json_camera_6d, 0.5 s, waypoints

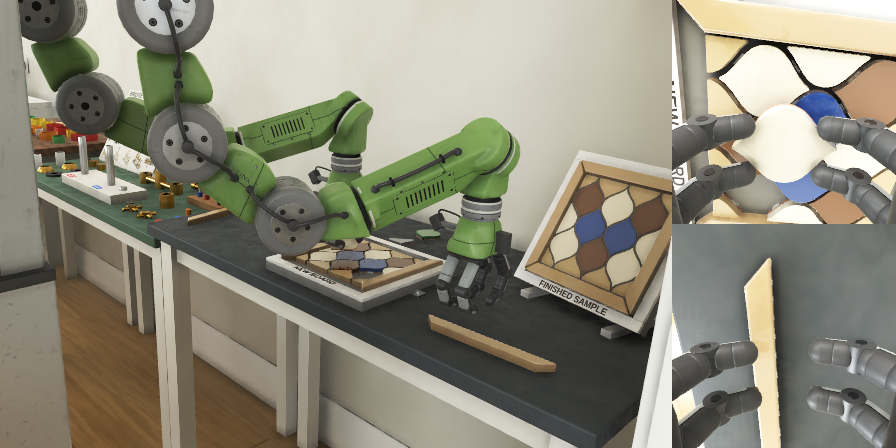R 214 131 1017, -3 96 29, 71 -19 68, 31, tips 18 -23 130, 18 23 130, -18 23 130, -18 -24 131. L 14 39 1272, -4 96 29, 66 -19 73, 38, tips 18 28 131, 18 -26 131, -18 -27 131, -18 27 131. Base. Camera 463, 3 -96 -29
{"right": {"position": [0.214, 0.131, 1.017], "rotation": [-0.707, -0.226, 0.670, 0.707, -0.186, 0.682], "gripper": 0.031, "thumb": [0.018, -0.023, 0.130], "index": [0.018, 0.023, 0.130], "middle": [-0.018, 0.023, 0.130], "ring": [-0.018, -0.024, 0.131]}, "left": {"position": [0.014, 0.039, 1.272], "rotation": [-0.750, -0.220, 0.623, 0.660, -0.194, 0.726], "gripper": 0.038, "thumb": [0.018, 0.028, 0.131], "index": [0.018, -0.026, 0.131], "middle": [-0.018, -0.027, 0.131], "ring": [-0.018, 0.027, 0.131]}, "base": [0.000, 0.000, 0.000]}

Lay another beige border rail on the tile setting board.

{"right": {"position": [0.229, 0.156, 0.982], "rotation": [-0.706, -0.220, 0.673, 0.707, -0.184, 0.683], "gripper": 0.031, "thumb": [0.018, -0.023, 0.130], "index": [0.018, 0.023, 0.130], "middle": [-0.018, 0.023, 0.130], "ring": [-0.018, -0.024, 0.131]}, "left": {"position": [0.060, 0.070, 1.200], "rotation": [-0.690, -0.232, 0.685, 0.723, -0.175, 0.669], "gripper": 0.023, "thumb": [0.018, 0.023, 0.129], "index": [0.018, -0.017, 0.127], "middle": [-0.018, -0.018, 0.128], "ring": [-0.018, 0.017, 0.127]}, "base": [0.000, 0.000, 0.000]}
